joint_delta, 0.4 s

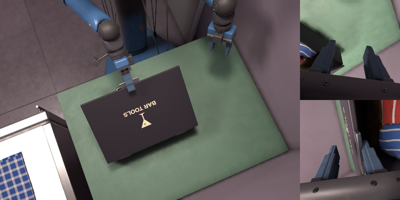R joints -21 -38 138 -20 -53 -64, 367 -168 293, 77 1 -64, -64 -1 -77, 44. L joints 0 -19 141 0 -102 -50, 361 219 297, 34 1 -94, 71 65 26, 54. Torso joints 842. Base. Camera 674 -207 1339, -21 8 -97, 37 93 0

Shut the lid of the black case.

R436452429388593655499 B500500500
